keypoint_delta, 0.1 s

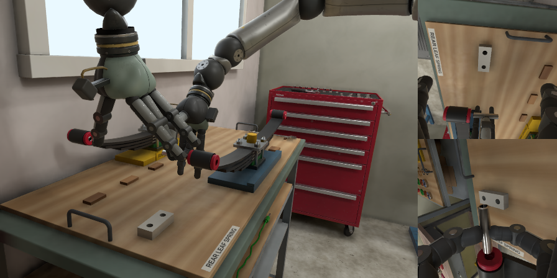R -64 209 627, -29 72 -64, 31 70 65, 5, tips 0 -14 129, 23 92 138, 0 9 131, -23 92 138. L -119 145 485, 8 98 16, -92 1 40, 126, tips 0 76 145, 23 -102 130, 0 -74 147, -23 -103 129. Base. Camera 343, 1 26 97, 100 -5 0

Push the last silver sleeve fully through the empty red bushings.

R501500500502504503498497496t500502499i500501500m500495497r500500500 L521503509523485548525479554t500500500i500499499m500500500r500500500
